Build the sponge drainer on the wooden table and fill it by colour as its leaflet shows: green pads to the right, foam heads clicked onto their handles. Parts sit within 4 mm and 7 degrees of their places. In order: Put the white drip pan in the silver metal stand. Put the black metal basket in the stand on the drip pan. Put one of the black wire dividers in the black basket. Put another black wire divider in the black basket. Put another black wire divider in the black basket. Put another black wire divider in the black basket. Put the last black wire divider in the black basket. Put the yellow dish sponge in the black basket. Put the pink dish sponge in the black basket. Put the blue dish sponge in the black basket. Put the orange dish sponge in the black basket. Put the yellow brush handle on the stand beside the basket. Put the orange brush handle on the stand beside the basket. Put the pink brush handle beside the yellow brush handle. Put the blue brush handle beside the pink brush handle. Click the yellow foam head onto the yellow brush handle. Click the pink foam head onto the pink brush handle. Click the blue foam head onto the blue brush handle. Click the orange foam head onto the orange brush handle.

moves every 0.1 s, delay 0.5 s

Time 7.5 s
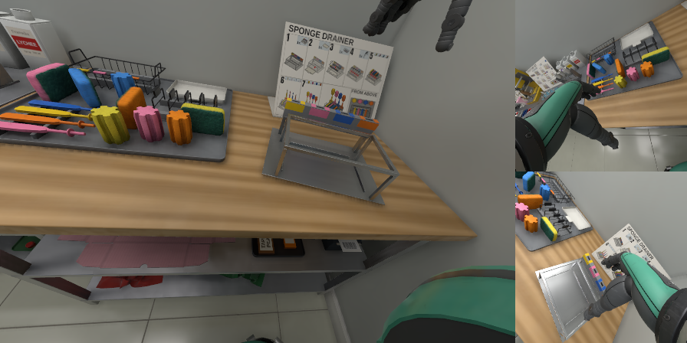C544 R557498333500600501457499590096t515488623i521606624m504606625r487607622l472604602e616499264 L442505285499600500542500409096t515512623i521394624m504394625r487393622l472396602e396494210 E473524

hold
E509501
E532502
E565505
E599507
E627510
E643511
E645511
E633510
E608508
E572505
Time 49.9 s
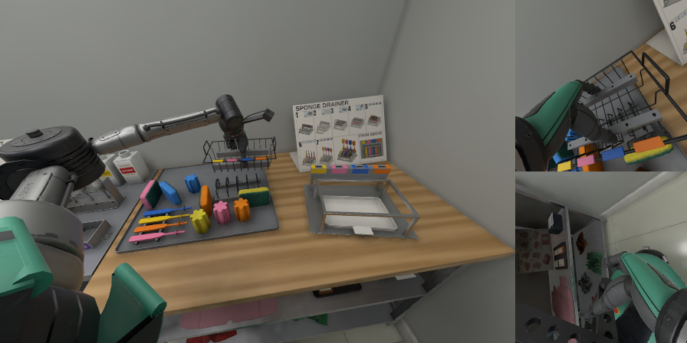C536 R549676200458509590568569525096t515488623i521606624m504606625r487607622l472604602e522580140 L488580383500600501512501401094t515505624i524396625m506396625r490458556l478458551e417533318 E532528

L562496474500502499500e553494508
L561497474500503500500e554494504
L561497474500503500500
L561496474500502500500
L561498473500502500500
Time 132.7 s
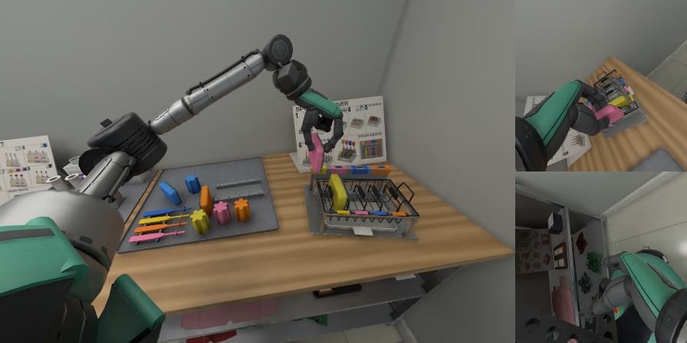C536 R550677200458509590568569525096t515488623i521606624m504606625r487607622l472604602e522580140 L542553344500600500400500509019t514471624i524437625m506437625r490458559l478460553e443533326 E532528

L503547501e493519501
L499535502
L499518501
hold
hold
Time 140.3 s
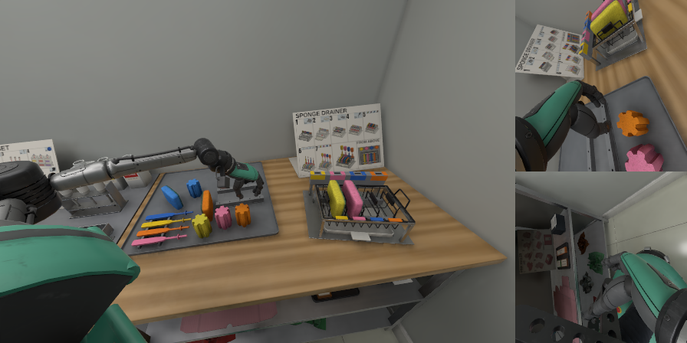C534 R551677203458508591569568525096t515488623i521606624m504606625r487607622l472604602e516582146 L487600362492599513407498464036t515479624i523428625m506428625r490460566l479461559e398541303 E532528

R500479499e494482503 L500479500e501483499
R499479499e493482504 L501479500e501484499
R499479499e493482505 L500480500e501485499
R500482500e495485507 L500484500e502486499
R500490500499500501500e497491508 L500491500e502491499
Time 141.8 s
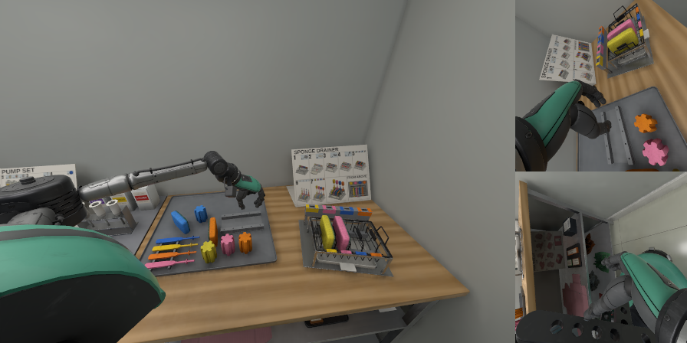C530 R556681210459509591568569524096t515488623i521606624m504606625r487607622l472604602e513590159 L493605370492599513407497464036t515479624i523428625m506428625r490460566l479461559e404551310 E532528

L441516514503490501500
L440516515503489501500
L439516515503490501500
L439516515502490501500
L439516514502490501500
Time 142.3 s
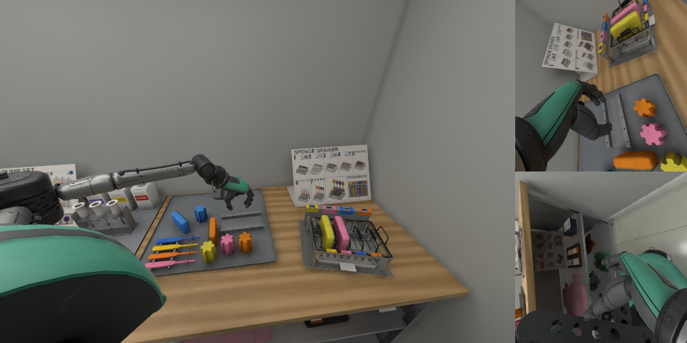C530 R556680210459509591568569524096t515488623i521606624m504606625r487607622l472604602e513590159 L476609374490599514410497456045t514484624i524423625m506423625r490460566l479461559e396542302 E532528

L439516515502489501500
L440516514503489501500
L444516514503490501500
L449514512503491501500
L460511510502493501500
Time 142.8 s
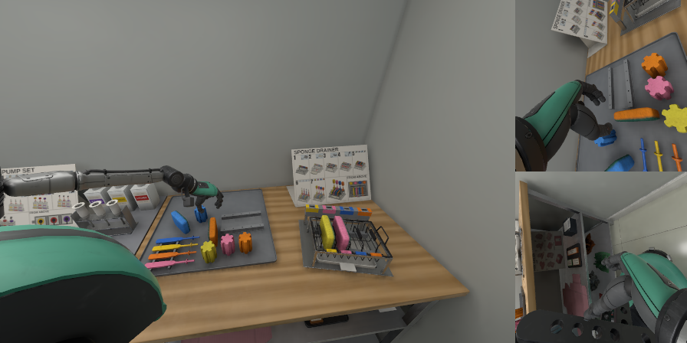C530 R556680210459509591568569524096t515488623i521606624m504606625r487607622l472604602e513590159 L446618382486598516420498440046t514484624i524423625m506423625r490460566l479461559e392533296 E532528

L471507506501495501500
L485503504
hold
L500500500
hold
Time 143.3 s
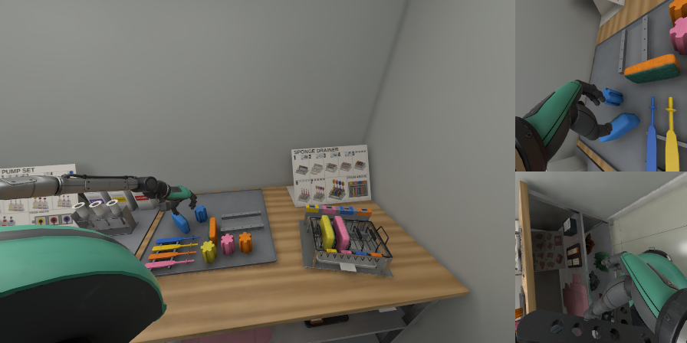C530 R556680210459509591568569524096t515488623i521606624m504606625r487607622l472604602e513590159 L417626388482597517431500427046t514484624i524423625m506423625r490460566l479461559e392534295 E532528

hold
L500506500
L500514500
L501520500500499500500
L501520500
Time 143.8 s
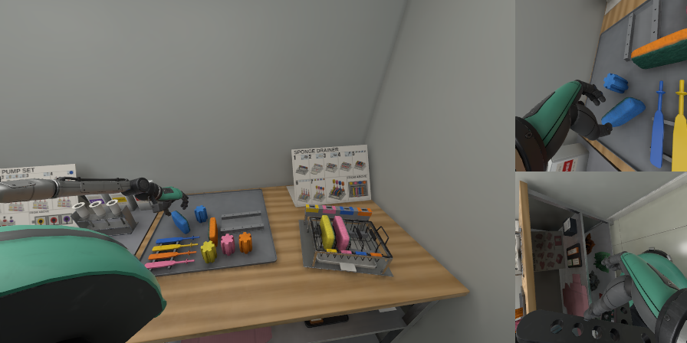C530 R556680210459509591568569524096t515488623i521606624m504606625r487607622l472604602e513590159 L412628390481597517434500425046t514484624i524423625m506423625r490460566l479461559e392535295 E532528

L500517500
L501513499
L500507499
hold
L500500500
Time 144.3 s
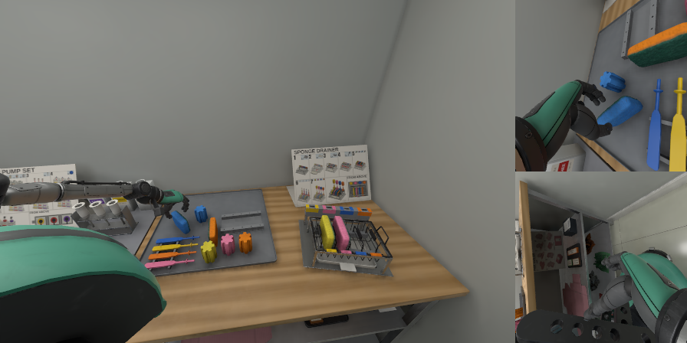C530 R556680210459509591568569524096t515488623i521606624m504606625r487607622l472604602e513590159 L412633390481597517434500425046t514484624i524423625m506423625r490460566l479461559e393539297 E532528

hold
hold
Lt501494500i500506500m500506500
Lt501488500i500511500m500512500
Lt500488500i500512500m500512500
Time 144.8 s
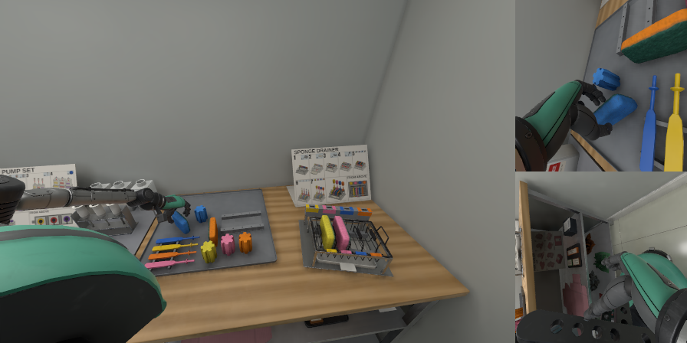C530 R556680210459509591568569524096t515488623i521606624m504606625r487607622l472604602e513590159 L412638389481597517434500425046t514484624i524423625m506423625r490460566l479461559e393540298 E532528

Lt500490500i500512500m500512500
Lt500501500i500501500m500501500
Lt501496499i499501499m500501498r500500499l500500499
L500497500t501494498r500500497l501500497
L500491500t501491498i499504499m500504499
L500480500t500493498r500500497l501500497
L500468500t500494499m500505499r500500497
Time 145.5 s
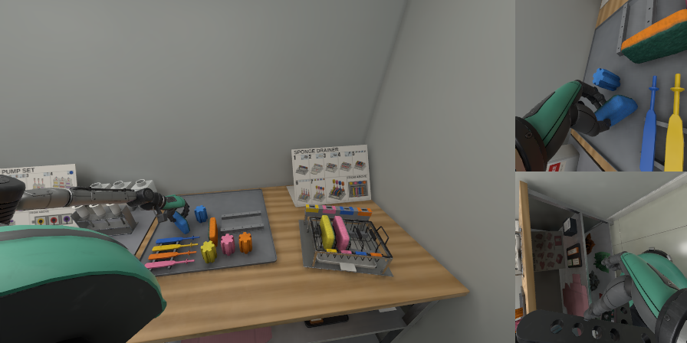C530 R556680210459509591568569524096t515488623i521606624m504606625r487607622l472604602e513590159 L412638390481597517434500425026t515475625i524435626m507435627r490460566l479461559e393540298 E532528

L503454500500501500500l500499498
L507443499500503499500r500499498
L520443496500505499500
L539454492500508500500
L555469490500510500500
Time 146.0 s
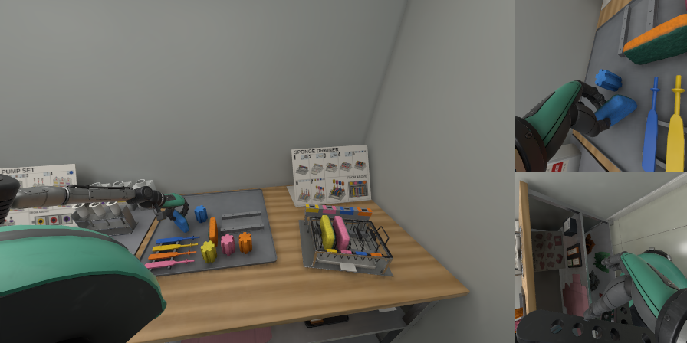C530 R556680210459509591568569524096t515488623i521606624m504606625r487607622l472604602e513590158 L412633389481597517434500425023t515473624i523435625m507435626r490460562l479461556e392537296 E532528

L563481489499511500500
L566487488499510500500
L567490487500510500500r499499499l500499499
L566491487500511499500
L566491487500511499500
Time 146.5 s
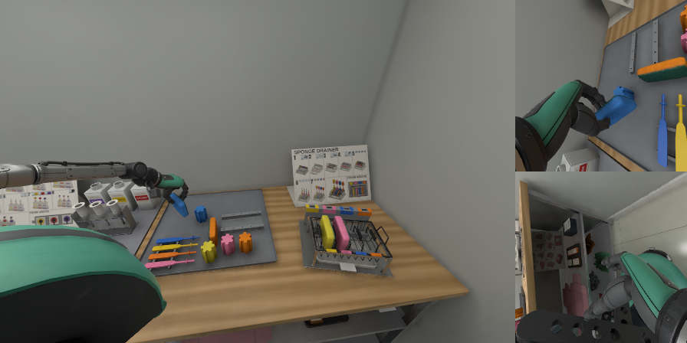C530 R556680211459509591568569524096t515488623i521606624m504606625r487607622l472604602e513590159 L423608387482597519428501431022t515473624i523436625m507436625r490459560l479460554e391526290 E532528

L566491487500511500500
L566491487500510500500
L566491487500510499500
L566491487500511499500
L566491488500511500500e533543529
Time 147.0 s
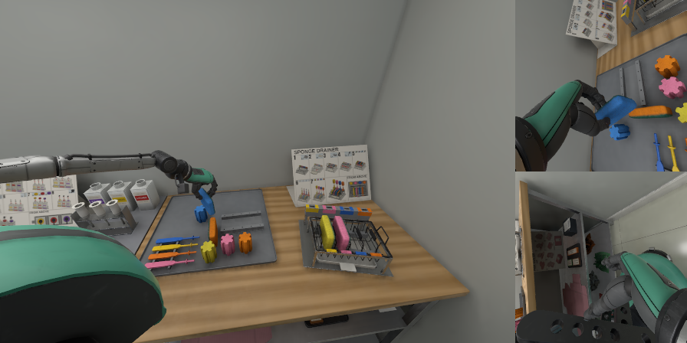C530 R556680210459509591568569524096t515488623i521606624m504606625r487607622l472604602e513590159 L456602381486597522417500445021t515472624i523436625m507436625r490458559l478459554e393531296 E532528

L566491488500511500500
L567491487500510500500
L566492486500510500500
L566491487501510500500
L566491487501511499500
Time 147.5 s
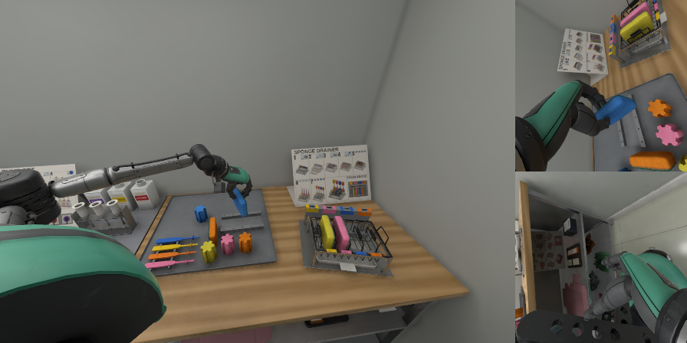C530 R556680210459509591568569524096t515488623i521606624m504606625r487607622l472604602e513590159 L489597375491597524408501461021t515472624i523436625m507436625r490458559l478459554e404552309 E532528

L566491487500511499500
L566491487500511499500
L566490488500510500500e558498512
L566491487501510500500
L565490487501510499500
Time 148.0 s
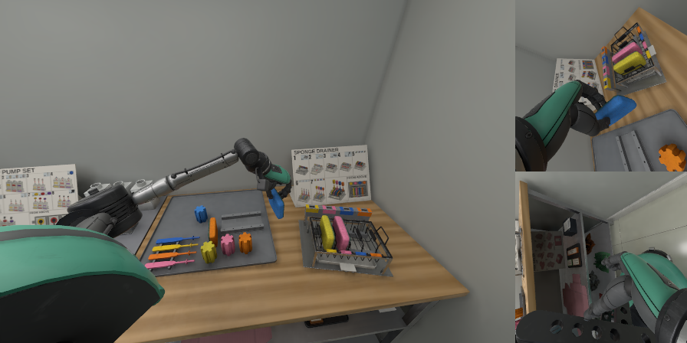C530 R556681210459509591568569524096t515488623i521606624m504606625r487607622l472604602e513591159 L523593368494597525402500478020t515472624i523436625m507436625r490458559l478459554e429566322 E532528

L565491487500511499500
L564496488500510499500
R500500500 L561507489500510499500
L547524491501507499500
L526542496501504499500
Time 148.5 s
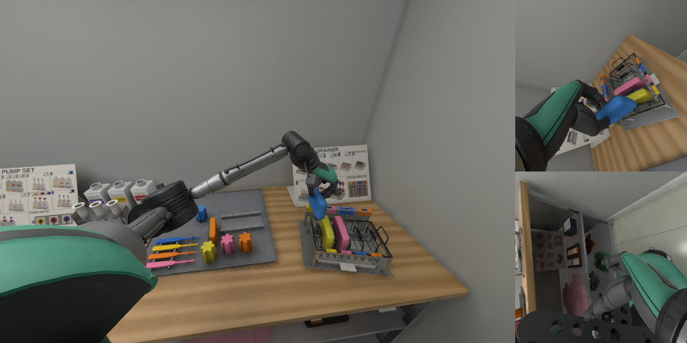C530 R556680210459509591568569524096t515488623i521606624m504606625r487607622l472604602e513590158 L556588362499597526400500497020t515472624i523436625m507436625r490458559l478459554e459565327 E532528

L507548499
L499541501
L498525502
L499512501
hold
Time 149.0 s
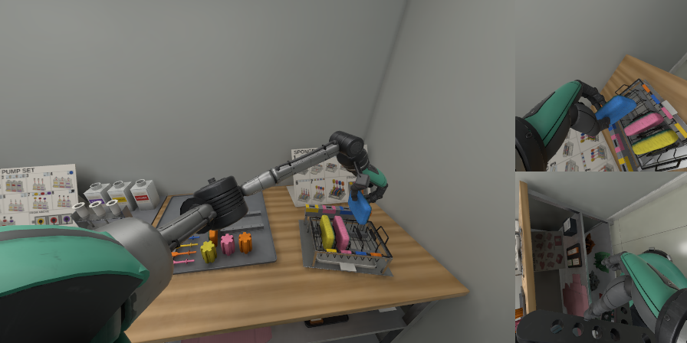C530 R556680211459509591568569524096t515488623i521606624m504606625r487607622l472604602e513590159 L585592356503597526401499512020t515472624i523436625m507436625r490458559l478459554e483564322 E532528

hold
hold
hold
hold
hold
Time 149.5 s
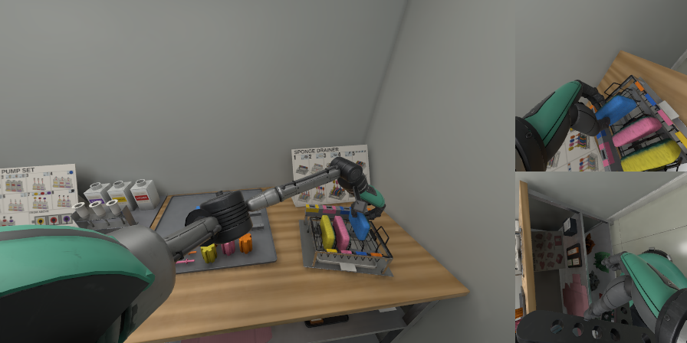C530 R556680210459509591568569524096t515488623i521606624m504606625r487607622l472604602e513590158 L586606356504596526401500513020t515472624i523436625m507436625r490458559l478459554e482569320 E532528

L499500499
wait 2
L500500500t499495499m499502500
hold
L500501500
L500507500499501500500
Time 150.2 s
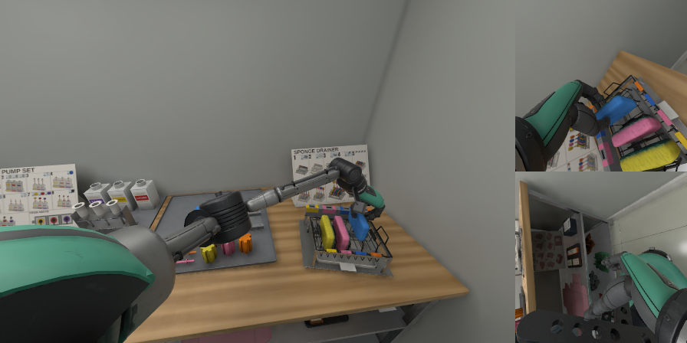C530 R556680211459509591568569524096t515488623i521606624m504606625r487607622l472604602e513590159 L585606356504596526401500513020t515472624i523436625m507436625r490458559l478459554e482569320 E532528

L500514500499502500500
L500520500499502500500
L500522500
L500523500
L500521500e501504497
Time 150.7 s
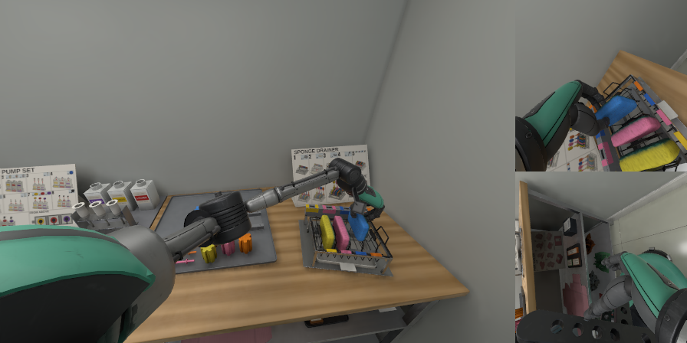C530 R556680211459509591568569524096t515488623i521606624m504606625r487607622l472604602e513590159 L585608356504597526401501513020t514471624i523436625m506436626r490458559l478459554e482569320 E532528

L500517500
L500514500
hold
L500503500
hold
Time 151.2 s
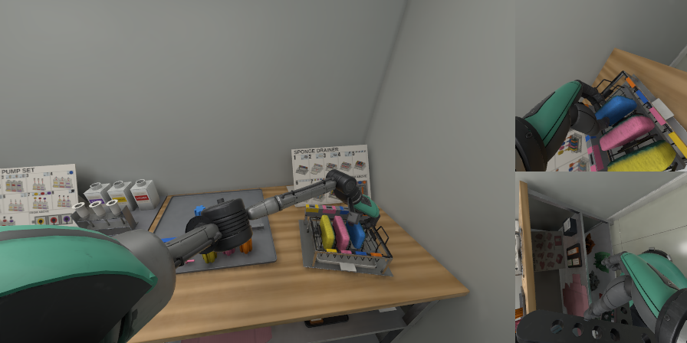C530 R556680210459509591568569524096t515488623i521606624m504606625r487607622l472604602e513590159 L586618356504597525401500515020t514471624i523436625m506436626r490458559l478459554e483573318 E532528

hold
Lt501497500i500502500
Lt500499500i500501500m500501500
Lt500501500i500499500m500499500
Li500498500m500498500
Lt500502500i500497500m500497500
Lt500502500i500497500m500497500
Lt500506500i500493500m500493500r500500501l500500501
Lt501506500i500492500r500500502l500502503
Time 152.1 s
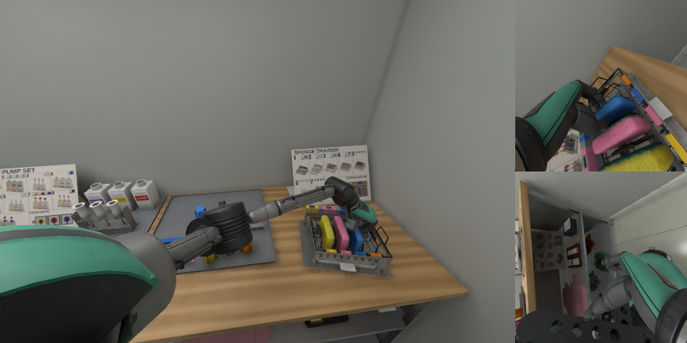C530 R556681211459509591568569524096t515488623i521606624m504606625r487607622l472604602e513591159 L586622356505597525401501515020t514472624i523437625m506437626r490458559l478459554e483574317 E532528

Li500492500l500501504
Lt501501500r500500502l501501504
L500498500i501497500r500500502
L500490500r500500502
L500479501i501500501r500500502l500500501
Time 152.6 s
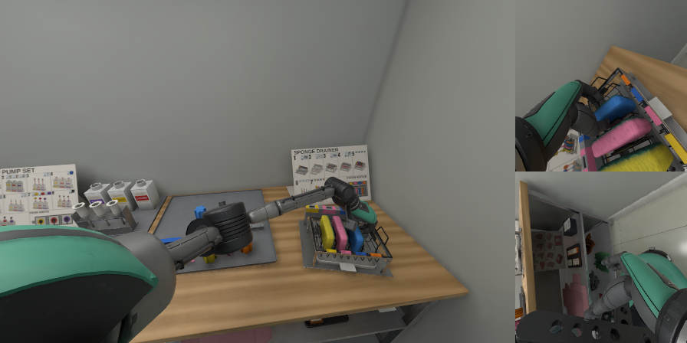C530 R556681211459509591568569524096t515488623i521606624m504606625r487607622l472604602e513591159 L586622356504597525401501515031t514476624i523431625m506430626r490458560l478459554e483574317 E532528

L498463502500497500500i500502501r500500502
L493454506499493500500i500503500
L477465521498482500500r500501501
L460487536497471500500r500501501
L449502545497465499500
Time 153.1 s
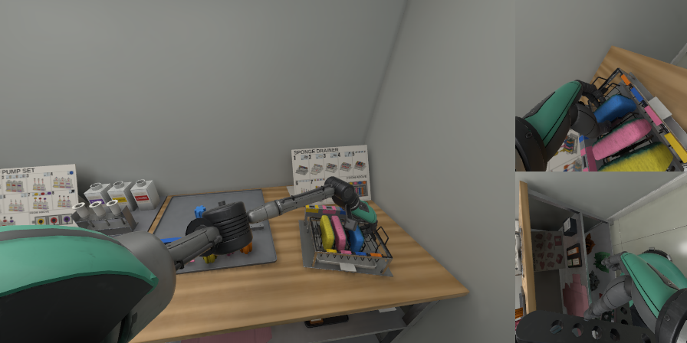C530 R556681211459509591568569524096t515488623i521606624m504606625r487607622l472604602e513591159 L586620356504597525401501515037t515479624i524425625m506428626r490458563l479461559e483573318 E532528

L447505546498464499500r500501501e466503508
L446507545498464500500e470501506
L446506545498464500500e475500504
L445506542498462499500e478501502
L443506539498460498500
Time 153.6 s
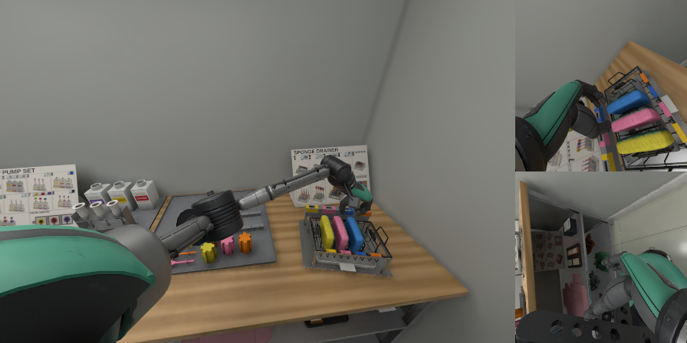C530 R556681211459509591568569524096t515488623i521606624m504606625r487607622l472604602e513591159 L574606366498597522401501486036t515479624i524428625m506428626r490459565l478461559e472570323 E532528

L441507535499459498500
L439508531499458498500
L440507525499458498500
L441507519499457498500
L442507512499457498500
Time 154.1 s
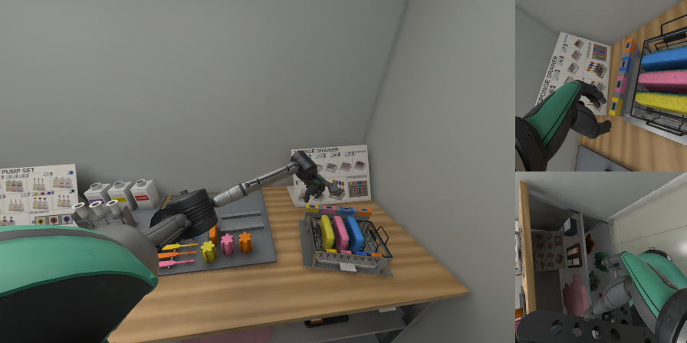C530 R556681211459509591568569524096t515488623i521606624m504606625r487607622l472604602e513590159 L546609388488598513430501429036t515479624i524428625m506428626r490460566l478461559e459571325 E532528

L442507506500457498500e487501499
L442508499500458498500e486501498
L444507494501458498500e486503497
L445507487501457498500
L446508481501457499500
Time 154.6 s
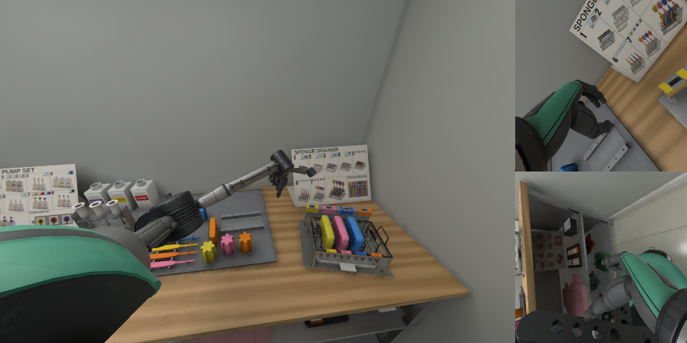C530 R556681211459509591568569524096t515488623i521606624m504606625r487607622l472604602e513590159 L516613401488599502496501400036t515479624i524428625m506428626r490460566l478461559e451573324 E532528

L447508475501457499500
L449507471501459499500
L457506471501464499500e474495496
L464505474501470499500e468474503
L467505475501472499500e467464506
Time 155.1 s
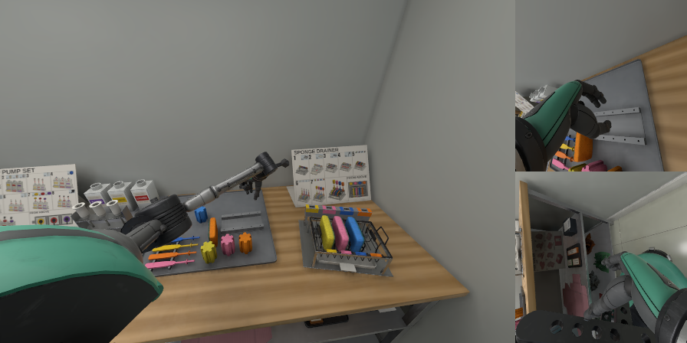C530 R556681211459509591568569524096t515488623i521606624m504606625r487607622l472604602e513591159 L488616399494600497565501424036t515479624i524428625m506428626r490460566l478461559e443575322 E532528

L464508472500469499500e469467502
L461511469500466499500e471476496
L469516475500473499500e480488494
L482521485499483499500
L494518494499492499500
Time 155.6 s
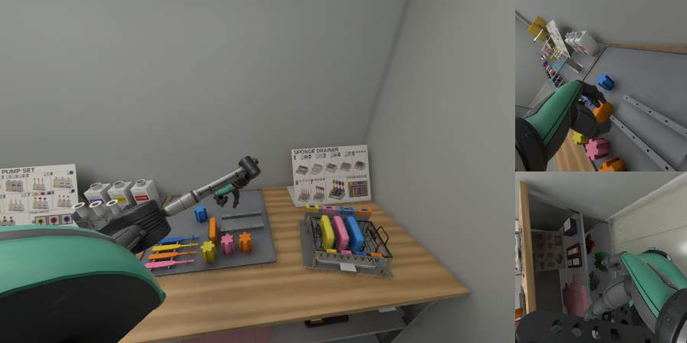C530 R556681211459509591568569524096t515488623i521606624m504606625r487607622l472604602e513591159 L466619386499600499597501476036t515479624i524428625m506428626r490460566l478461559e429569320 E532528

hold
hold
L501500499499500500500
hold
L500502500t500505500i500495500m501495500
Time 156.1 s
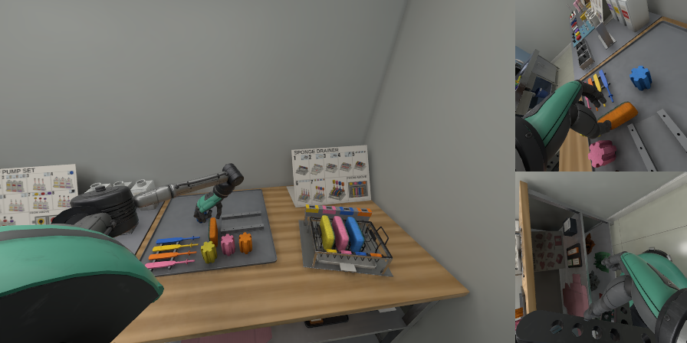C530 R556681211459509591568569524096t515488623i521606624m504606625r487607622l472604602e513591159 L452627375500600501598500519036t515479624i524427625m506428626r490460566l478461559e421564319 E532528

L501508500
L501514500
L501518500
L500518500500501500500
L500516500
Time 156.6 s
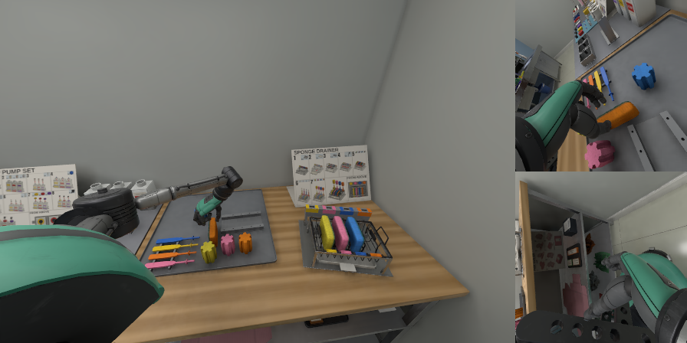C530 R556681211459509591568569524096t515488623i521606624m504606625r487607622l472604602e513591159 L452628375500600500598500521036t515479624i524427625m506428626r490460566l478461559e421564319 E532528

L500512500
hold
hold
hold
hold
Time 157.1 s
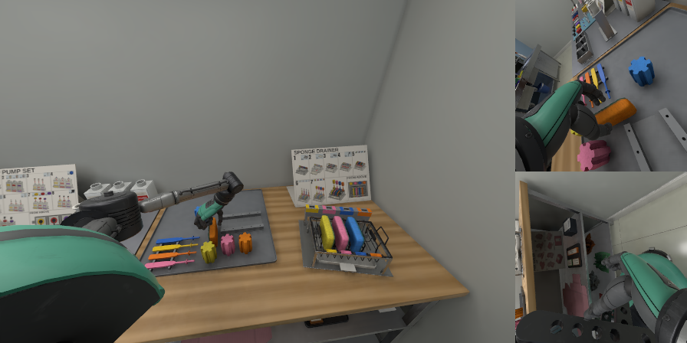C530 R556681211459509591568569524096t515488623i521606624m504606625r487607622l472604602e513591159 L452636375500600500598500520046t515483624i524423625m507423626r490460566l478461559e423567318 E532528

Lt500498500i500502500m500502499
Lt500493500i500507500m500508499
Lt500488500i500512500m500512500
Lt500489500i500512500m500511500
Lt500490500i500511500m500511500
Lt501500500i499501500m500501500
Lt501496499i499501499m499501499r500500498l501500499
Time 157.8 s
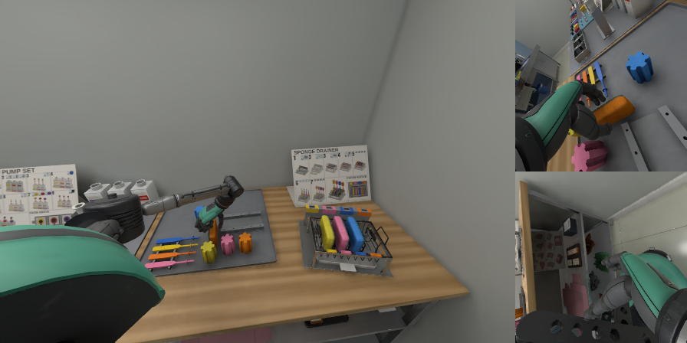C530 R556681211459509591568569524096t515488623i521606624m504606625r487607622l472604602e513591159 L452638375500600500598500520044t515483624i524424625m507424625r490460566l478461559e423568318 E532528

Lt501495498r500500497l501500497
Lt500491498i500504499m500504499r500500497
L500495500t500493499i500505499r500500497l500500498
L500489500r500500497l500500498
L500477500l500499498
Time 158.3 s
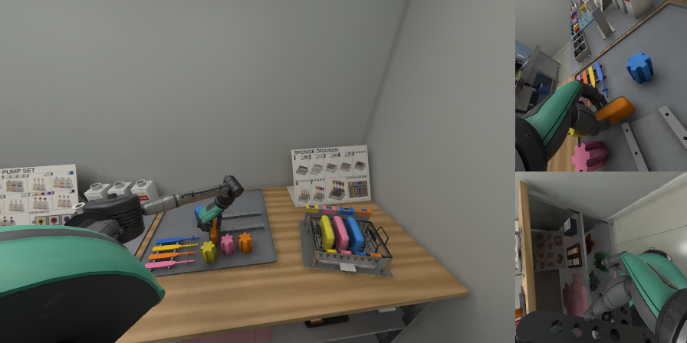C530 R556681211459509591568569524096t515488623i521606624m504606625r487607622l472604602e513591159 L452638375500600500598500520026t515476625i524434626m507434626r490460566l478461559e423568319 E532528

L500467500r500499498
L503457501500502500500e493480504
L506454501500506500500e493469507
L516458501499518500500r500499499l500500499e495471506
L527467501499530501500e499482504
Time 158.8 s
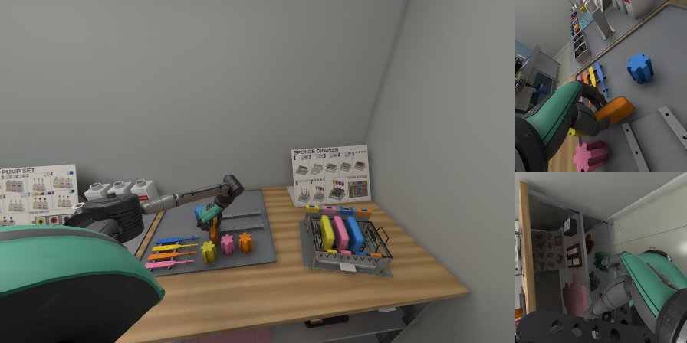C530 R556681211459509591568569524096t515488623i521606624m504606625r487607622l472604602e513591159 L452635375500600500598500520023t515473624i524435625m507435626r490460561l479460555e422567318 E532528

L536473502499538501500e502491503
L538475502500541500500e500491502
L538475502500541499500t500494499m499504499
L537475502500541499500
L537475502500541500500
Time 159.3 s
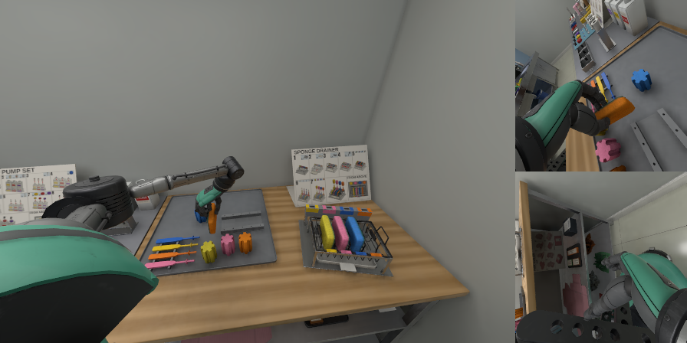C530 R556681211459509591568569524096t515488623i521606624m504606625r487607622l472604602e513590159 L456614375500600500600500503021t515472624i524436625m507436625r490459560l478459554e419555320 E532528

L537474502501541500500
L535476502500539499500
L533477502500536499500
L526482501500529499500
L520487501500521499500
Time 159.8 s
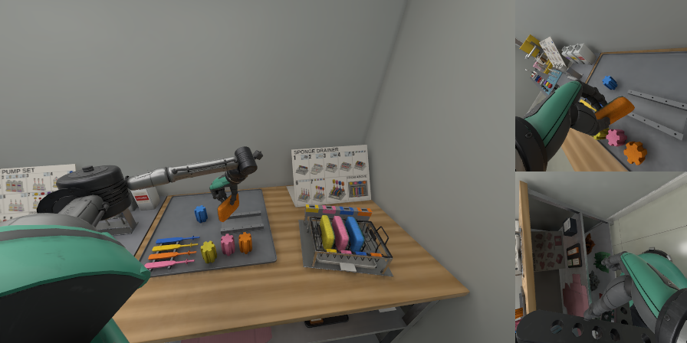C530 R556680211459509591568569524096t515488623i521606624m504606625r487607622l472604602e513590159 L475601376500600500578500437020t515472624i524436625m506437625r490459559l478459554e419551321 E532528

L511492501500512499500
Le499495500
hold
hold
hold
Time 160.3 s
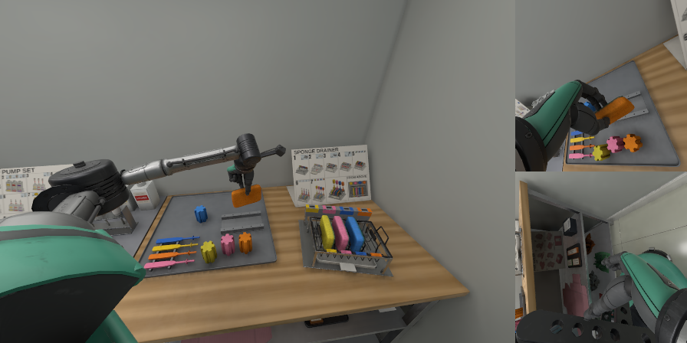C530 R556681211459509591568569524096t515488623i521606624m504606625r487607622l472604602e513590159 L491591377500600500528500404020t515471624i524436625m506437625r490459559l478459554e418549321 E532528

E505500
E526500
E558500
E589500
E606500
E600500
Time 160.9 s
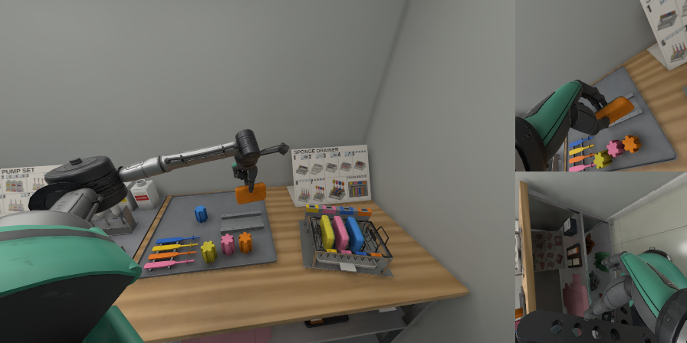C530 R556680211459509591568569524096t515488623i521606624m504606625r487607622l472604602e513590159 L493589377500600500521500402019t515471624i524436625m506437625r490459559l478459554e418547321 E532528

E572500
hold
hold
hold
hold
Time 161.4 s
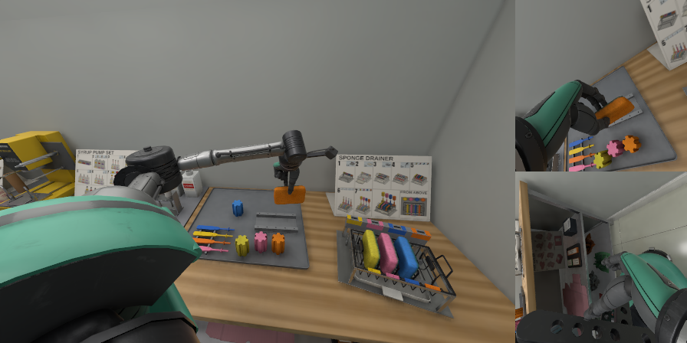C530 R547681193492509599573569500096t515488623i521606624m504606625r487607622l472604602e489591159 L544589371500600500487500401019t515471624i524436625m506437625r490459559l478459554e454548344 E552528

hold
hold
B500500499
B501499493
B502496480
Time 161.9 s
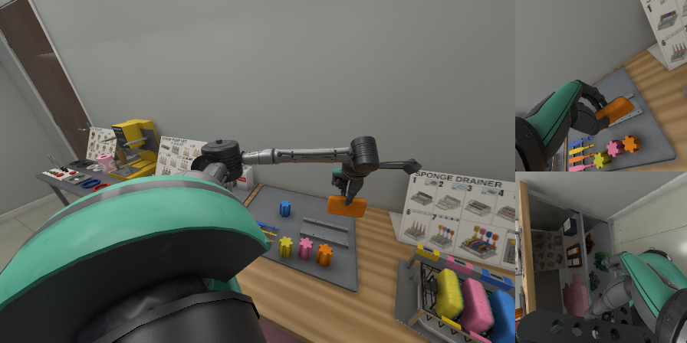C529 R539681185511509599571569486096t515488623i521606624m504606625r487607622l472604602e476591162 L571590360500600500468500405019t515471624i524436625m506437625r490459559l478459554e477548351 E563528

B504493463
L502500499 B505490448
B506487437
B506485430
Lt499495499 B507486430
B506487435
B505489446
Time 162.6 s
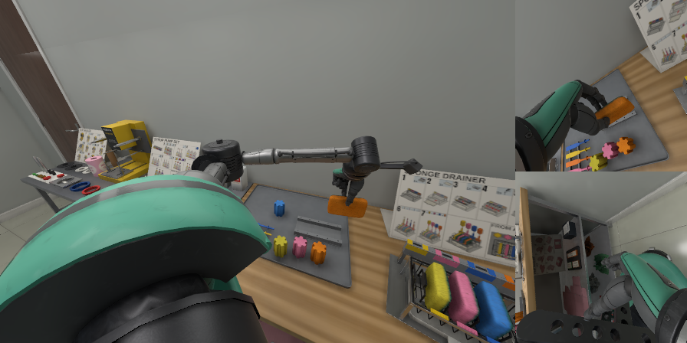C529 R539681185511509599571569486096t515488623i521606624m504606625r487607622l472604602e475591162 L571589360501600500468500405019t515471624i524436625m506437625r490459559l478459554e481548350 E563528

B504492460
B502497479
hold
hold
hold
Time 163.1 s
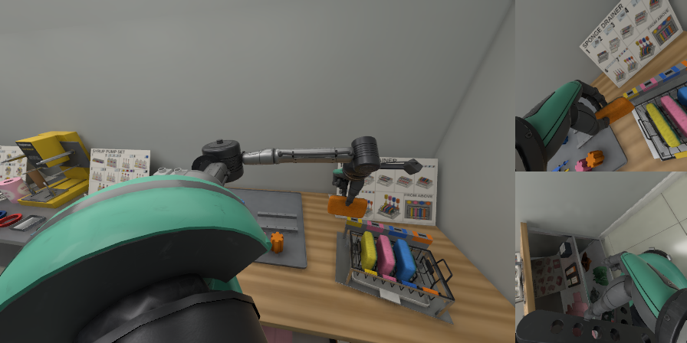C529 R539681185511509599571569486096t515488623i521606624m504606625r487607622l472604602e475591162 L571590360500600500468500405019t514471624i524437625m506437625r490459559l478459554e479548351 E563528

hold
hold
L506499497500507500500
L512498494500514500500
L520497490500523500500
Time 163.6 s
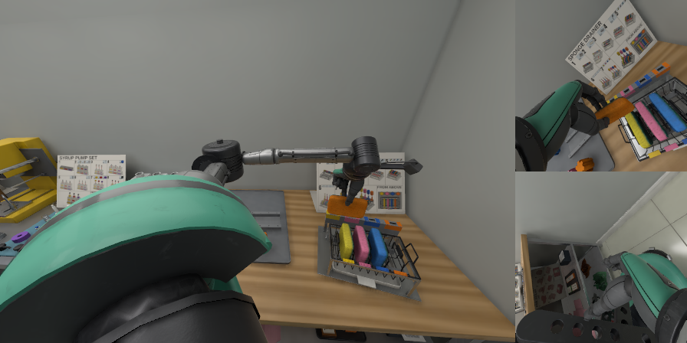C529 R539681185511509599571569486096t515488623i521606624m504606625r487607622l472604602e476591162 L571590360500600500468500405019t514471624i524437625m506437625r490459559l478459554e478548350 E563528

L526496486500530500500
L531495484500535500500
L533495482500538499500
L534495482500539499500
L534495482500539499500e519501498
